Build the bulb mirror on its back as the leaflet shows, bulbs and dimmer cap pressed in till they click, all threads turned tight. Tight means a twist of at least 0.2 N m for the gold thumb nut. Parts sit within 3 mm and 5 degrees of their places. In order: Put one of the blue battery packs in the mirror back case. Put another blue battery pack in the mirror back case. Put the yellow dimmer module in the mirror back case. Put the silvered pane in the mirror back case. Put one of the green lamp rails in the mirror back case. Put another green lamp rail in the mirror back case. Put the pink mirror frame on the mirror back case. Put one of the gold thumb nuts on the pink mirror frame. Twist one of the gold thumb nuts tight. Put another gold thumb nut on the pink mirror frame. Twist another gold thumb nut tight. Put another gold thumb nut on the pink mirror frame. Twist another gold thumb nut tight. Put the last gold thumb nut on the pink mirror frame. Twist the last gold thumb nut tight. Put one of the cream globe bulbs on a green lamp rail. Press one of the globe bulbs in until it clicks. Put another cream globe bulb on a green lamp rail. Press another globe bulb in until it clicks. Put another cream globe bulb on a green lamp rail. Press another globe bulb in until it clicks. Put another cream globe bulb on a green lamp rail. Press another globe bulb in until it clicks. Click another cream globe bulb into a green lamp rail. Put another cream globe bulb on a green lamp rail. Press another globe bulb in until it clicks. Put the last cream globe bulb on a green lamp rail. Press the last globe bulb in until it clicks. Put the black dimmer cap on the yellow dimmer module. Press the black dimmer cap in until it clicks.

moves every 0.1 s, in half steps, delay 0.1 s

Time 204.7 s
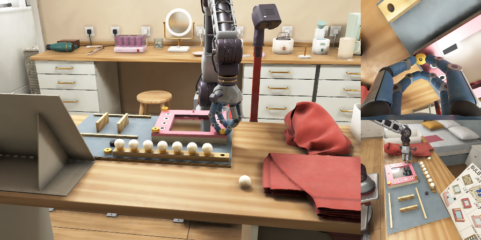C522 R535616511499600500422499563016t517484646i518517646m482505642r482495642e534512597

R502500497500526500500
R501498498500514500500
hold
hold
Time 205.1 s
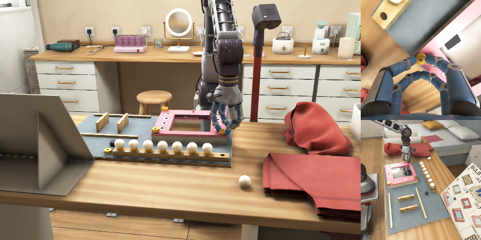C522 R536616511499600501433499574016t517484646i518517646m482505642r482495642e534512596

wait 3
Rt502527487i499461477
Ri499461477
Rt502527486i499461476
Ri499461476
Ri498461476
R501498498500508500500i498461476
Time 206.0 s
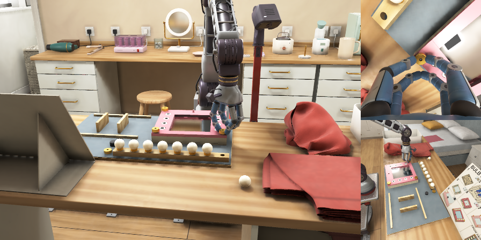C522 R536616511500600501433499574016t517484646i518516646m482505642r482495642e534512596

R501498498500516500500i498461476
R502498497500518500500i498461476
R502498497500516500500i498461476
R501498498500512500500i498461476
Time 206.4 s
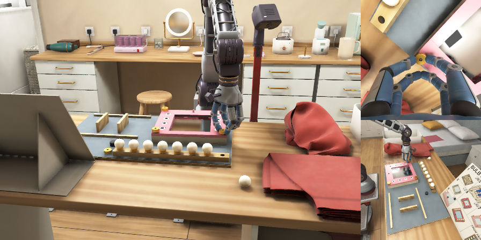C522 R536616510500600501440499580016t517484646i518517646m482505642r482495642e534512596

Ri498461476
Ri498461476
Ri498461476
Ri498461476
Rt501514494i499478490m500487493r500513493
R502496501t499500500i500499500m500499500r500501500
Rt500499500i500501500m500501500r500499500
hold
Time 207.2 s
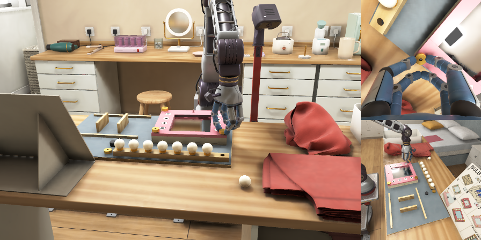C522 R536615510500600501443499582018t517483646i518517647m482505642r482494642e534512596

R498490499t501500499i500500499m500500499r500500499
R494474498500498500500t500499500m500500499r500500499
R475466497500486500500t500496499i500504499m500505500r500495500
R447472494500468500500t501493500i500506500m500512503r500488503
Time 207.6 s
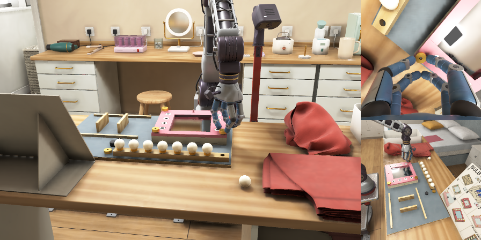C522 R536613510500600501443499582020t517482646i518518646m482507642r482493642e534512597

R422480488500450500500t501495500m500514504r500486504
R406486487500440500500m500512504r500488504
R398488484500436500500m500508502r500493502
R396492484499434502500r500496501
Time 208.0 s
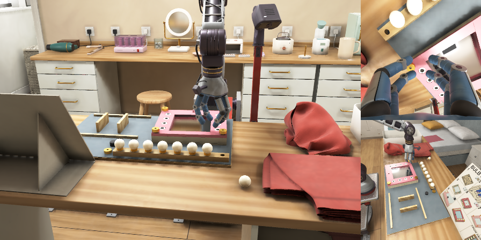C522 R520608508500600501419500559032t518476646i518524646m482520645r482480645e531512596

R395494486499434502500
R395496486499434502500
R394498483499432502500
R396498484500432503500
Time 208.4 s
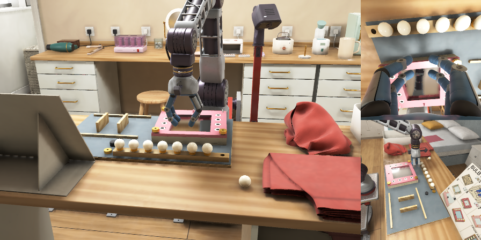C522 R498606505501600500401500514032t518476646i518524646m482524646r482476646e525513591

R396500484500434503500
R396502484499434502500
R396504484500432500500
R396506484500432500500
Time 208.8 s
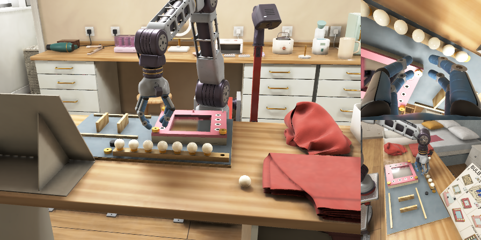C522 R472606501500600500409500459032t518476646i518524646m482524646r482476646e514518580

R396510484499434502500
R396510487499434502500
R399516486499436502500
R403524484499438502500
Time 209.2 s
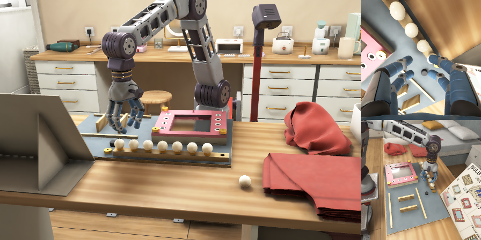C522 R452608499501600500434501424032t518476646i518524646m482524646r482476646e505523574

R422534488499450502500
R450544494499468502500
R476542495499484502500
R492534497
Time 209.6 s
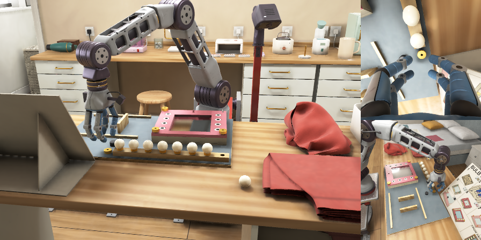C522 R436615497501600500465500406032t518476646i518524646m482524646r482476646e494530568

R500520500
R500510500
R500504500
hold
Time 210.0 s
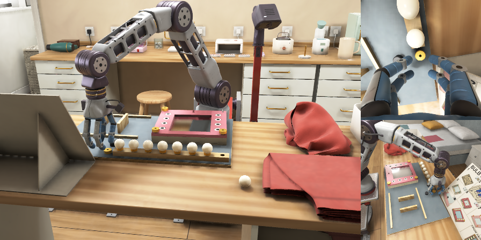C522 R435620496500600500468500405032t518476646i518524646m482524646r482476646e493531566

hold
R500510500
R500520500
R500524500
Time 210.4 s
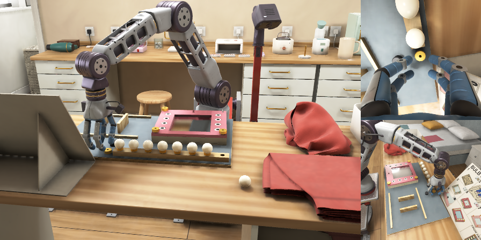C522 R435622496500600500468500405032t518476646i518524646m482524646r482476646e493531566

R500518500
R500512500
hold
hold
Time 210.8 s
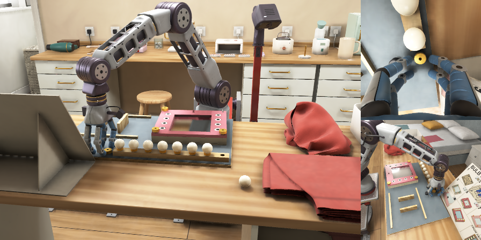C522 R435625496500600500468500405032t518476646i518524646m482524646r482476646e492532565

hold
Rt500503500i500498500m500497500r500503500
R503502500t500506500i500494500m500494500r500506500
Rt500509500i500491500m500491500r500509500
Rt500504500i500496500m500496500r500504500
Ri500499500m500496500r500505500
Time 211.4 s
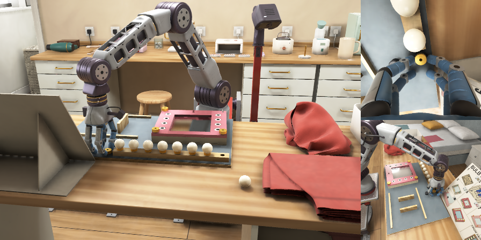C522 R435625496500600500468500405021t518482647i518519647m482517646r482483646e493532565

Rt501503499i500496499m500497499r500503499
Rt501509497i500488496m500489496r500511496
Rt500514495i500480493m500483493r500516493
Rt500514494i500480492m500485493r500515493
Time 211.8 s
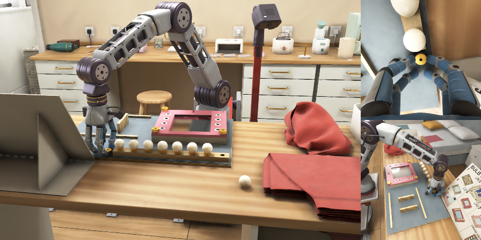C522 R435625496500600500468500405019t519483646i518518646m482508643r482492643e493532565

R500496500t500515494i500479491m500489495r500511495
R500480500
R502458501500498500500i500479492
R506442505500492500500
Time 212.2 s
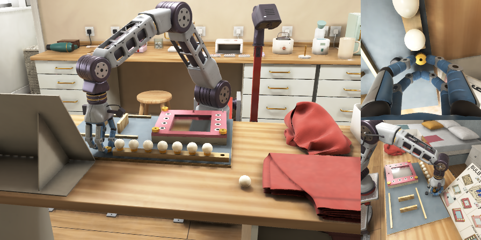C522 R435622496500600500468500405018t519484646i518518646m482506642r482494642e493531566

R517436510500480500500
R539444521502460501500
R559456530502442501500
R573468535500430500500
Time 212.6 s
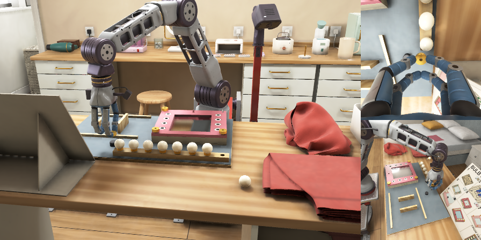C522 R443609500499600500495500400018t519484646i518518646m482506642r482494642e501524573

R576476538501426498500
R581482538501424498500
R581486538500424500500
R582488540500424500500
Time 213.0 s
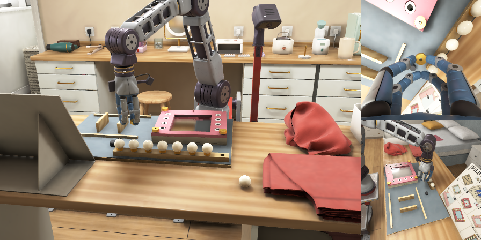C522 R458605508500600500543500410018t519484646i518518646m482506642r482494642e509519581

R583490542501424498500
R586492542501424498500
R587496543500424500500
R588496546500424500500
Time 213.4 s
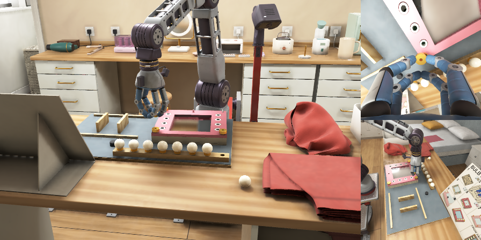C522 R476603516500600500585500447018t519484646i518518646m482506642r482494642e521513593

R588498549501424498500
R588498549501424498500i501479491
R588500549500424500500i501479491
R589500552500424500500i501479491
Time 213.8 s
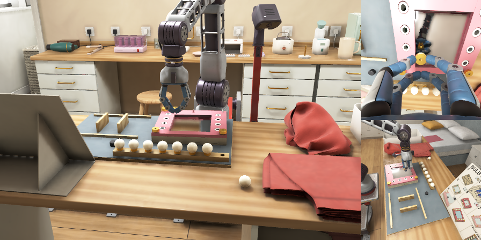C522 R495603527500600500600500502018t519484646i518518646m482506642r482494642e530511608

R587502553503424500500i501479491
R586504555503424500500i501479491
R586506555501424498500i502479491
R586506559501424498500i502479491
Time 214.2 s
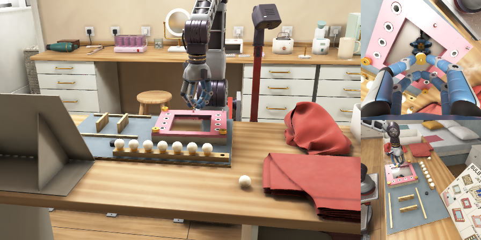C522 R514604538499600500583501556018t519484646i518518646m482506642r482494642e535511623

R586508559501424498500i502479491
R583510560501424498500i502479491
R578514559501426498500i502479491
R567516551501436498500i502479491
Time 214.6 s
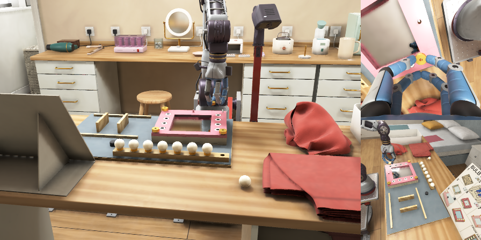C522 R533606551499600500540500592018t519484646i518518646m482506642r482494642e534513639

R552518540501450498500i502479491
R531518525501470498500i502479491
R513516509501488498500i502479491
R504512501i502479491
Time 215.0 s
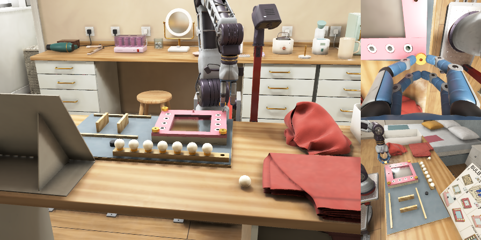C522 R542610558499600500509500600018t519484646i518518646m482506642r482494642e528515646

R500506500501500498500i502479491
R500502500i502479491
Ri502479491
Ri502479491
Ri502479491
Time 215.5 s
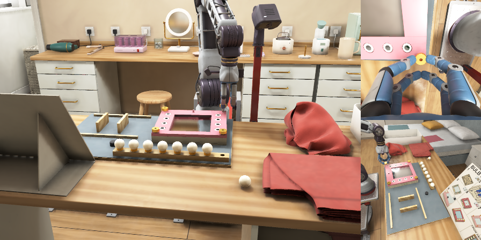C522 R542611558499600501509499600018t519484646i518518646m482506642r482494642e528515645

Ri503479491
Ri503479491
Ri503479491
Rt499514495i503479491
Ri503479491
Ri503479491
Ri503479491
R500502500i503479491
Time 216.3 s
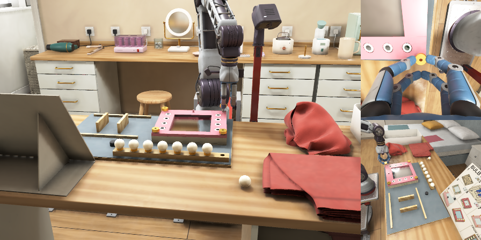C522 R542611558499600501509499600018t517484647i518517646m482506642r482494642e528515645

Rt501514494i503479491
Ri503479491
Ri503479491
Ri503479491
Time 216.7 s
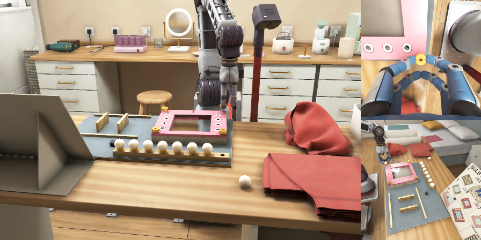C522 R542611558499600501509499600018t518484647i518517646m482506642r482494642e528515645

R500502500i503479491
R498504499i503479491
R498508499i503479491
R500510500i503479491
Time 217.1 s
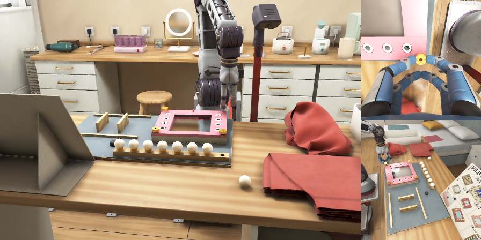C522 R542612558499600501509499600018t518484647i518517646m482506642r482494642e528515645

R500512500i503479491
R500512500498500499500i503479491
R500508500i503479491
R500504500i503479491
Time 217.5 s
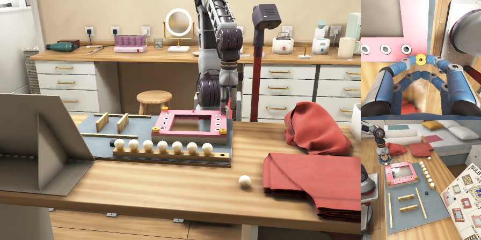C522 R542614558500600501509499600018t518484647i518518646m482506642r482494642e529514644

Ri503479491
Ri503479491
Ri503479491
Ri503479491
Ri503479491
R500502500500508500500i503479491
R500502497500520500500i503479491
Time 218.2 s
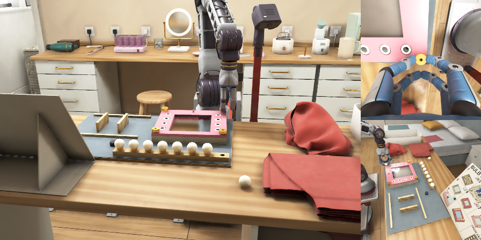C522 R542614558500600500509500600018t518484646i518518646m482506642r482494642e529514644

R499502492501548498500i503479491
R495502486501586498500i503479491
R491502486500610500500i503479491
R488502486502618501500i503479491
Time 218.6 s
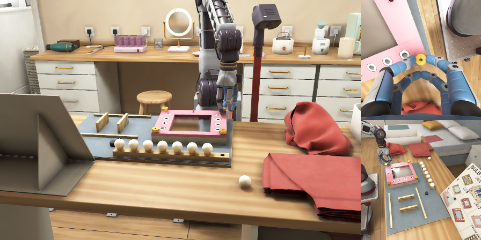C522 R542614556500600500553500585018t518484646i518517646m482506642r482494642e529514642

R485502489502620501500i503479491
R483502493500620500500i503479491
R481502496500620500500i503479491
R482502502500618500500i503479491
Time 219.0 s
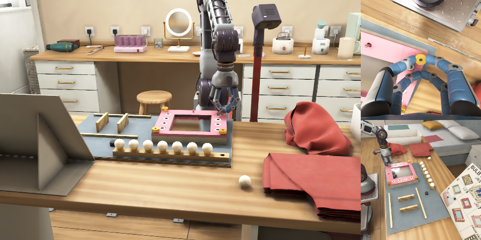C522 R538615554500600501599500513018t518484646i518517646m482506642r482494642e531513640

R482502504500618500500i503479491
R484502508500618500500i503479491
R486502512502620501500i503479491
R489502515502620501500i504479491
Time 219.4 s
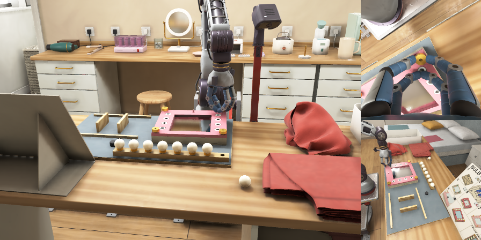C522 R534615556500600501565500424018t518484646i518517646m482506642r482494642e533514642

R493502517500618500500i504479491
R496502519500618500500i504479491
R499502519502618501500i504479491
R504502518502618501500i504479491
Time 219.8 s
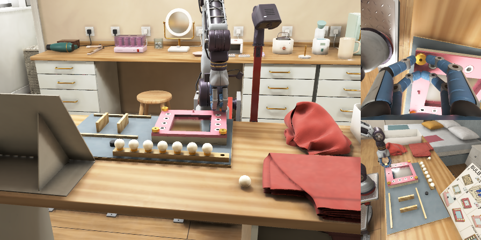C522 R533615559500600501483501401018t518484646i518517646m482506642r482494642e533515647

R508502516502618501500i504479491
R511502515500616500500i504479491
R513502512500614500500i504479491
R516502509502612501500i504479491
